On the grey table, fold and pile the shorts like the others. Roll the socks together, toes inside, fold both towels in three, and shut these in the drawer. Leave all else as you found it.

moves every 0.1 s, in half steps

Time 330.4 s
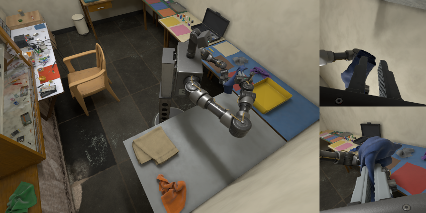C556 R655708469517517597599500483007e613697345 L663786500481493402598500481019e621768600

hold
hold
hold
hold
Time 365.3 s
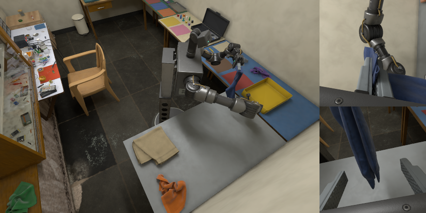C556 R668785462457550575587500549088e643708383 L655710474482500402500600500004e644759570

R484524529
R486518520
R493510510
R497504503
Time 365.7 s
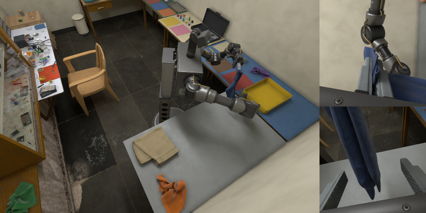C556 R666788465457550575587500549088e644711385 L655710474482500402500600500004e644759570

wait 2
R500498497500500500494
R501498496
R503496494
R503496494500500500494
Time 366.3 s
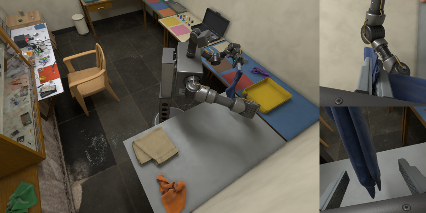C556 R666788465457550575587500549082e644711384 L655710474482500402500600500004e644759570

hold
R501498499500500500494
hold
R500500500500500500494
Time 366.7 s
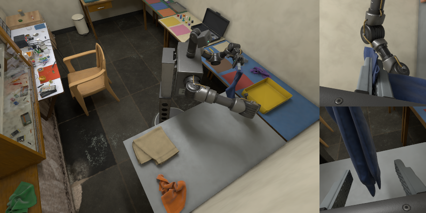C556 R666788464457550575587500549070e644711384 L655710474482500402500600500004e644759570

hold
R500500500500500500494
hold
R500500500500500500494
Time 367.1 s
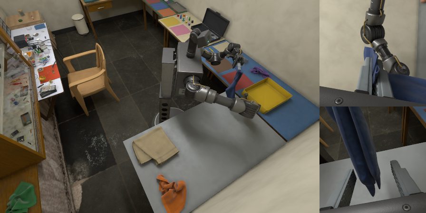C556 R666788464457550575587500549058e644711384 L655710474482500402500600500004e644759570

hold
R500500500500500500494
hold
R500500500500500500494
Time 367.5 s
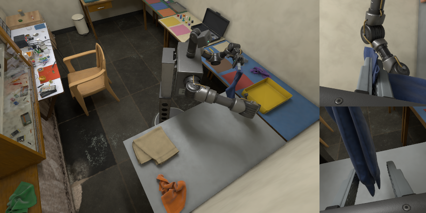C556 R666788464457550575587500549046e644711384 L655710474482500402500600500004e644759570

hold
R500500500500500500494
hold
R499500501500500500494
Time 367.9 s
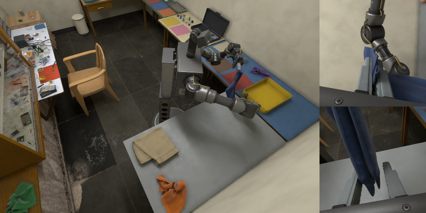C556 R667788464457550575587500549034e644711384 L655710474482500402500600500004e644759570

hold
R500498500500500500494
hold
R500500500500500500494
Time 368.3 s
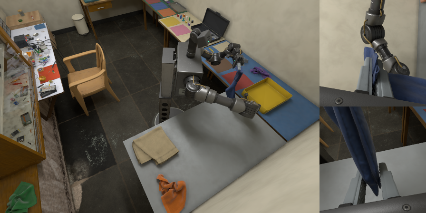C556 R666788464457550575587500549022e644711384 L655710474482500402500600500004e644759570

hold
R499500499500500500494
hold
R500500500500500500497
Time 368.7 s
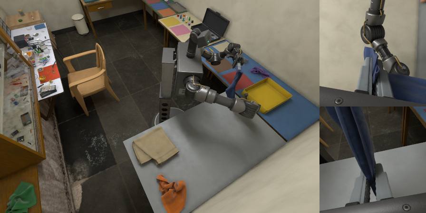C556 R666788464457550575587500549010e644711384 L655710474482500402500600500004e644759570

hold
R500500500500500500497
hold
hold
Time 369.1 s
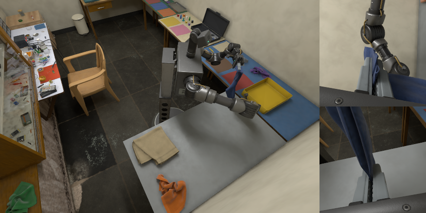C556 R666788464457550576587500549004e644711384 L655710474482500402500600500004e644759570

hold
hold
R499500501500500500504
hold
hold
R500498500
hold
hold
R500500500
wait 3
R497492503503506500500 L493504499
R496484504506512503500 L486510498
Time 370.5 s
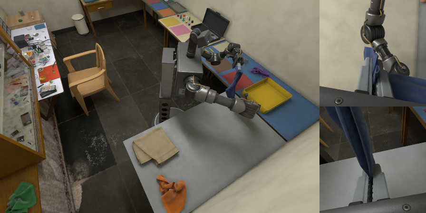C556 R666787464458549576588500548004e644711383 L655710474482500402500600500004e643759569

R495474506511516505500 L477520498
R495466509516522507500 L470526497
R495462509519524506500 L469532498
R497460509519524506500 L469532498501502501500
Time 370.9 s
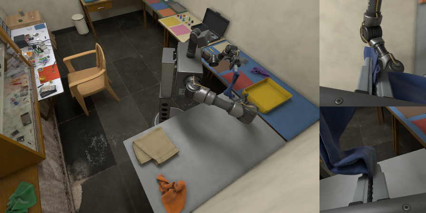C556 R665781466468540586593500536004e639714374 L650715473482500402500600500004e640764570

R500462506520524508500 L470536500
R504462504520524508500 L473536499499502499500
R506462503520526508500 L473540499498500496500
R506462503519526506500 L474542498500500494500e466538498
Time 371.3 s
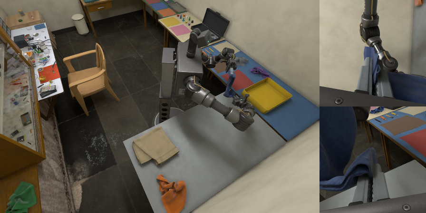C556 R666773467481527594598501519004e632719365 L644722473481500402501600500004e634770571

R507462504519524506500 L474544498500500494500
R507464504520524508500 L476544499498500496500
R510464504520524508500 L479548499500500494500
R510466504517524508500 L479550499500500494500
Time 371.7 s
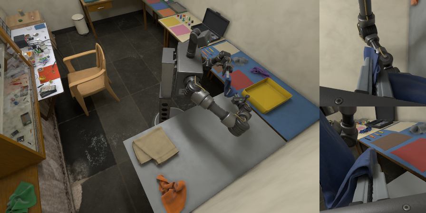C556 R668766468496514599600505503004e626725359 L639732472481500402505600499004e626778571

R510470504516520507500 L482542499500500494500
R507478501511514505500 L487530499498500496500
R504488501 L494516500
hold
